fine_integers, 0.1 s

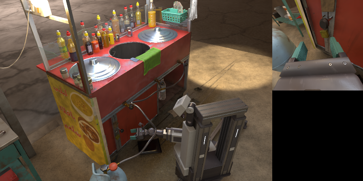R 276 559 266, 24 96 -11, 97 -24 0, 70. Base. Camera -1039 706 1680, 81 -14 -58, -21 -97 -7
27584,55915,26627,-14748,-11550,-13292,6987,0,0,0

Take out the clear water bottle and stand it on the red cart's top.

28218,55059,25053,-15420,-12102,-12679,6987,-8,12,6
